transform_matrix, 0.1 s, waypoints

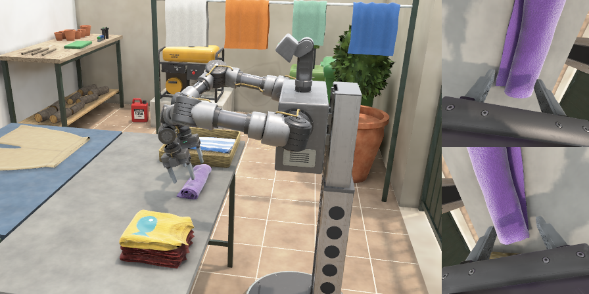R 511 -103 72, -29 5 -95, 96 1 -29, 72. L 513 62 69, -30 -5 -95, -95 1 30, 71. Base. Camera 62 1799 923, 16 -92 -37, -98 -17 1
right matrix: 0.001 0.956 -0.294 0.511 0.999 0.015 0.052 -0.103 0.054 -0.294 -0.954 0.072; gripper: 0.072
left matrix: 0.001 -0.953 -0.302 0.513 -0.999 0.015 -0.051 0.062 0.053 0.302 -0.952 0.069; gripper: 0.071
base: 0.000 0.000 0.000

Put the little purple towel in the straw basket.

right matrix: 0.001 0.972 -0.236 0.508 0.999 0.012 0.051 -0.104 0.052 -0.236 -0.970 0.073; gripper: 0.076
left matrix: -0.002 -0.970 -0.244 0.510 -0.999 0.013 -0.046 0.061 0.047 0.244 -0.969 0.070; gripper: 0.076
